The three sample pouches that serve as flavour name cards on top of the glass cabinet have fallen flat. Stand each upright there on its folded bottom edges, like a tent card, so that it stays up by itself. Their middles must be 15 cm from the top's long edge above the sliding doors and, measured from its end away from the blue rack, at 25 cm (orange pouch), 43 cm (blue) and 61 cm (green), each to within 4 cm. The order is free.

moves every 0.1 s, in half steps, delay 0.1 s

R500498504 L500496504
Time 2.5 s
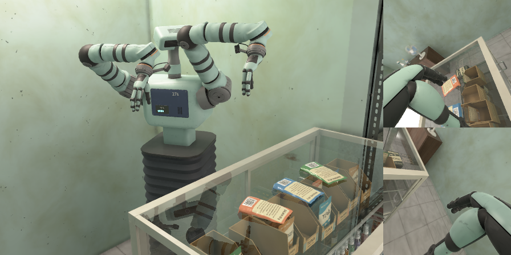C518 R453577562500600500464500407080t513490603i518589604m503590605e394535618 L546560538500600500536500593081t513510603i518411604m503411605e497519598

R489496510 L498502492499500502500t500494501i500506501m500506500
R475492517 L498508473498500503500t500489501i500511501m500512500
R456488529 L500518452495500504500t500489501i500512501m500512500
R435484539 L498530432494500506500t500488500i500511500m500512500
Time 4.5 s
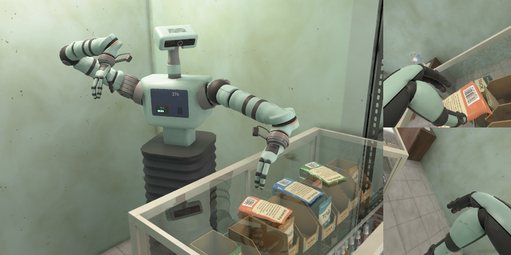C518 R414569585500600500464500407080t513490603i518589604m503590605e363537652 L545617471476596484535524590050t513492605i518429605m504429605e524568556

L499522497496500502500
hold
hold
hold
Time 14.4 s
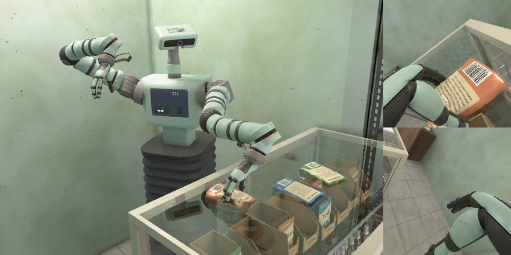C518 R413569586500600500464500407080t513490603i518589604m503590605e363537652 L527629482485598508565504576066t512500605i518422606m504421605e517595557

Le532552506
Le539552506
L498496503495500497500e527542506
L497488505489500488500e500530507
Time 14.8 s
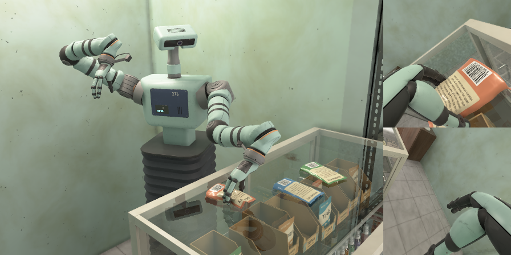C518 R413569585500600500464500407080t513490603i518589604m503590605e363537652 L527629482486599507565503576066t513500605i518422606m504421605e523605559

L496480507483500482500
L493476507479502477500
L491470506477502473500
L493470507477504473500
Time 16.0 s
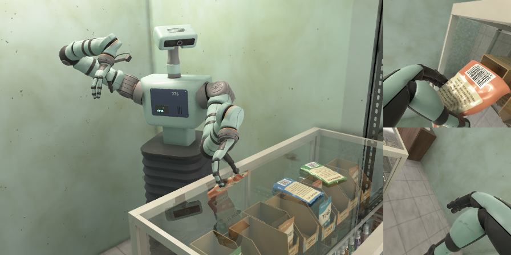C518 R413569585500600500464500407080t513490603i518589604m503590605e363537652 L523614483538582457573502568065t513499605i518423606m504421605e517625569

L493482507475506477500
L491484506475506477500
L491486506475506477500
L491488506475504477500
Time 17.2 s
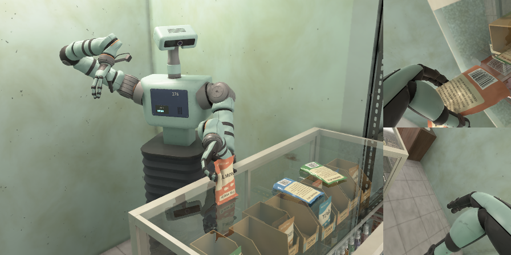C518 R413569585500600500464500407080t513490603i518589604m503590605e363537652 L520612483558534426578500562064t513499605i518424606m504421605e530642581

L501504503
hold
hold
hold
hold
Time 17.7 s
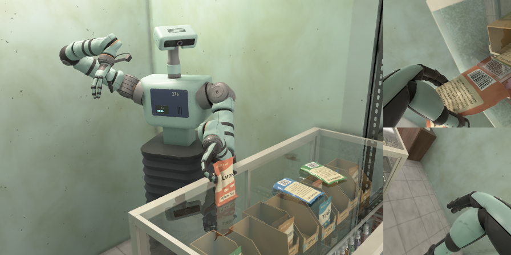C518 R413569586500600500464500407080t513490603i518589604m503590605e363537652 L520613483558534426578500562064t512499605i518424606m504421605e531642581

hold
hold
hold
hold
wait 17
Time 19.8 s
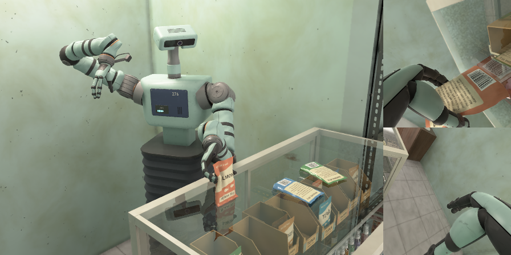C518 R413569585500600500464500407080t513490603i518589604m503590605e363537652 L520613483558534426578500562064t512498605i517424606m504421605e531642581

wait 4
L502498501
L503498499t500499500i500499500m500501500
L506498499t500502500i500497500m500499500
L506498499t500506499i500494499m500496500
Lt501511498i500491499m500490500
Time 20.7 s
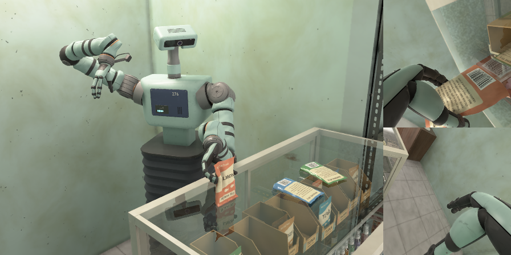C518 R413569586500600500464500407080t513490603i518589604m503590605e363537652 L520613483558534426578500562069t512501605i517420606m504419605e531642581

Lt501517495i501483495m500484497
Lt501518493i501482492m500481493
Lt500513493m500488493
Lt499506496i500494496m500495496
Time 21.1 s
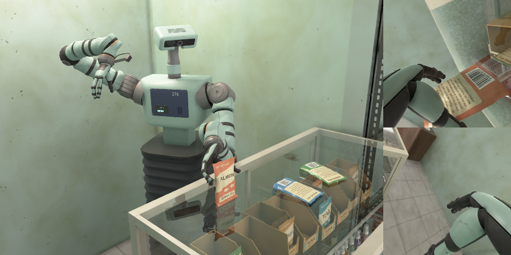C518 R413569585500600500464500407080t513490603i518589604m503590605e363537652 L520613483558534426578500562081t513521598i518401598m503399599e531642581

Lt500502498
hold
L500496504
L490494520
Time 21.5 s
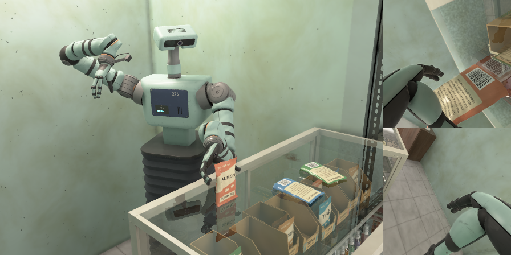C518 R413569585500600500464500407080t513490603i518589604m503590605e363537652 L520613483558534426578500562081t513521597i518400598m503399599e531642581

L478490538t500498501i500504502m500503502
L477482559t500492505i500509506m500508505e487514520
L479474577502500501500t500488506i500512507m500512506e499514521
L494470587507500507500i500513505m500512504e502508511
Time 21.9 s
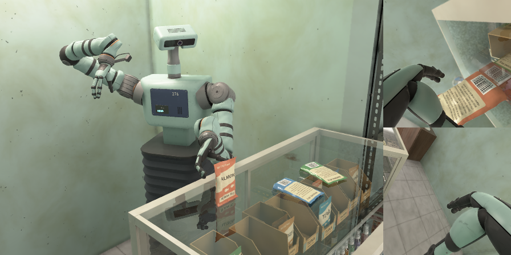C518 R413569585500600500464500407080t513490603i518589604m503590605e363537652 L515610495558535426579500562081t513515601i518407602m503406603e529645585

L515466588513498513500t500492503i500515503m500512502e501502503
L539464580518498516500t500490502m500510501e497496493
L559466571518498516500i500510500m500512500e498488485
L575472557518496516500i500504500m500512501e494484480
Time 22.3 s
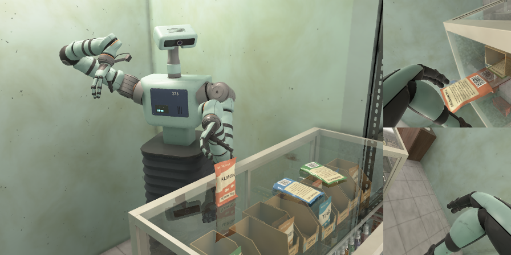C518 R413569586500600500464500407080t513490603i518589604m503590605e363537652 L523603512554549431578502562070t513504605i518422605m504420605e529645585

L587476542519496519500t500495500i500505500m500505500e501476472
L596484521519496519500t500491500i500505500m500505500e506470468
L600496502518496516500t500495500
L598506484518498516500t500495500
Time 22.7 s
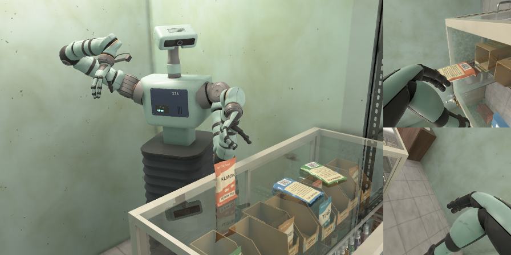C518 R413569586500600500464500407080t513490603i518589604m503590605e363537652 L542602517547565440576504564055t513496605i518429605m504428605e530639579

L591514468518498516500t500499500
L584522454518496516500t500495500i500504500m500502500
L578530445518496516500t500498500i500501500m499500500e546474480
L567534440516498515500t500497500i500502500m500501500e541472481
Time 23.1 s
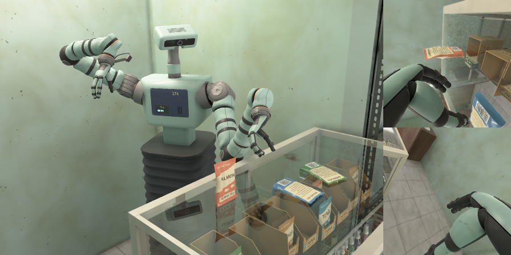C518 R414569585500600500464500407080t513490603i518589604m503590605e363537652 L562609506538580452575504566049t513493605i518431605m503430605e539633573

L553534439515498517500t500499500i500498500m500499500
L501496503500500500500
hold
L503500499
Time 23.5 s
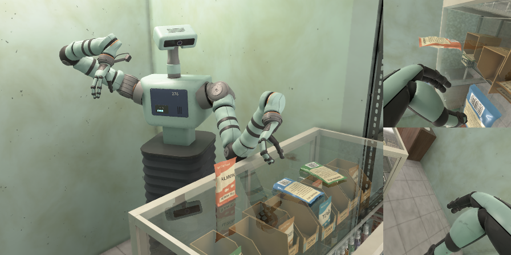C518 R413569585500600500464500407080t513490603i518589604m503590605e363537652 L563610505536581454575504566050t513492605i518430605m503429605e541631572

hold
hold
hold
L502496501e458486485
L503496502e398458466
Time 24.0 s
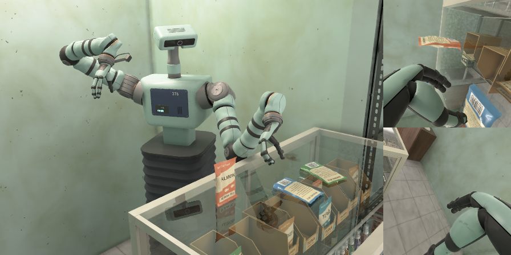C518 R414569585500600500464500407080t513490603i518589604m503590605e363537652 L564610505536581454575504566050t513492605i518430605m503429605e537630571

Le376432461
L493496503e384418466
Le403412474
Le420406480
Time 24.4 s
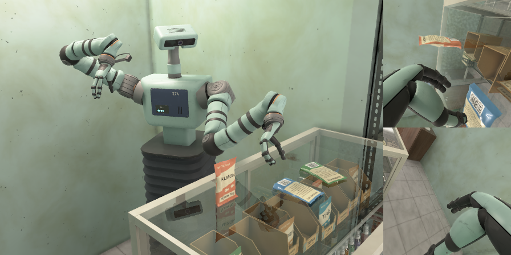C518 R413569585500600501464501407080t513490603i518589604m503590605e363537652 L564610504536581453575505566050t513492605i518430605m503429605e513613563

Le435400487
Le446396492
Le457392496
Le468388501
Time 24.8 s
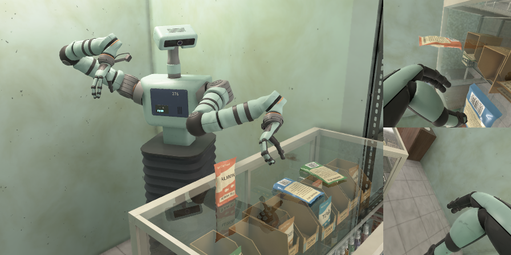C518 R413569586500600500464500407080t513490603i518589604m503590605e363537652 L564610505536581453575505566050t513492605i518430605m503429605e501590561

Le485382505
L498496503e497378512
Le514376516
L500494504e514408516
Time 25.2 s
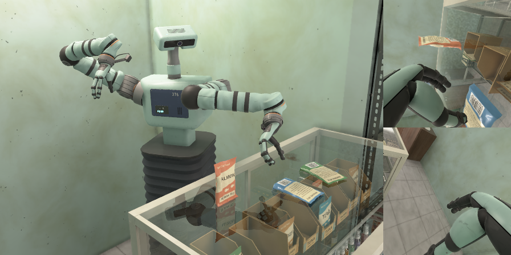C518 R413569585500600500464500407080t513490603i518589604m503590605e363537652 L564610505536581453575505566050t513492605i518430605m503429605e501563563

Le505466508
hold
L500498500
hold
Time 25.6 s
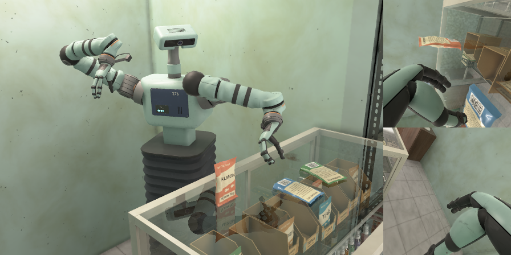C518 R413569585500600500464500407080t513490603i518589604m503590605e363537652 L563610505536581454575504566050t513492605i518430605m503429605e502558564

L503498499501500503500
L508498495508498510500
L513498487515494517500
L517500480519492522500
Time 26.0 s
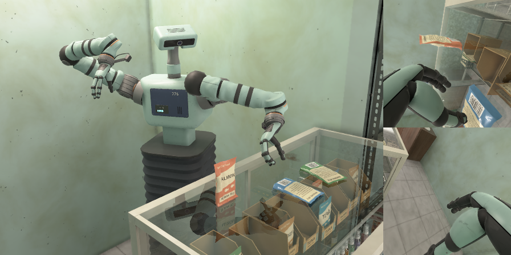C518 R413569586500600500464500407080t513490603i518589604m503590605e363537652 L565610503531586460573505568050t513492605i518430605m503429605e506558563

L521502475520492525500
L519502474522492526500
L518502476522492526500
L520504477520492525500
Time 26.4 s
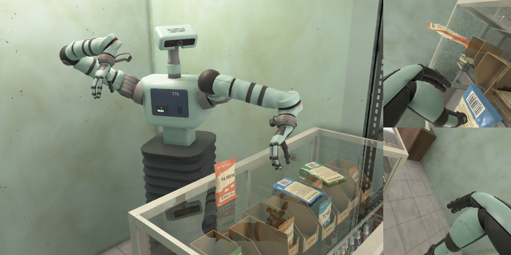C518 R414569585500600500464500407080t513490603i518589604m503590605e363537652 L568612497516596477568507573050t513492605i518430605m503429605e519557560

L517506480520492525500
L516508482522492526500
L515510484522492526500
L511510486520492525500
